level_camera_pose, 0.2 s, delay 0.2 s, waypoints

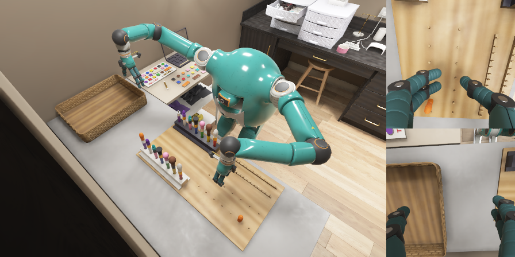R -348 689 942, 0 100 0, 74 0 -67, 126, tips 0 -75 146, 12 74 147, -12 74 147. L 114 827 418, 0 100 1, 67 0 74, 29, tips 0 23 146, 12 -22 147, -12 -22 147. Base. Camera 955, -2 76 64, 100 2 0
R413672485500600500574500433126t500500500i500500500m500500500 L528707354500600501567500574029t500500500i500500500m500500500 B500500500

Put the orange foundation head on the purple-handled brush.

L539713333500600500567501574028
